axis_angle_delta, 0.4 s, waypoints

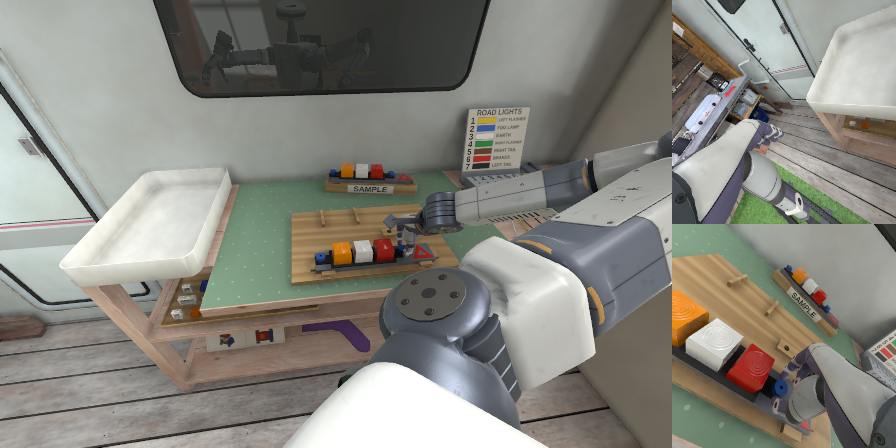R 204 -613 55, 1 -1 -100, 63 -78 1, 16, tips 14 26 124, 16 68 125, 7 45 70, -10 41 62, -21 41 56. L 625 2 258, 0 0 -100, -100 0 0, 96, tips 15 12 123, 21 -106 124, 4 -106 125, -13 -107 122, -28 -104 102. Base. Head -59 39. Camera 95 -73 552, 40 -67 -63, -86 -52 0

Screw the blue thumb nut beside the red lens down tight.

right position: 0.0 0.0 0.0; gripper: 0.1; thumb: -1.4 1.1 -0.1; index: 1.3 -1.0 -0.1; middle: 0.0 0.0 -0.1; ring: 0.0 0.0 0.0; little: 0.0 0.0 0.0
left position: 0.0 0.0 0.0
base: 0.0 0.0 0.0
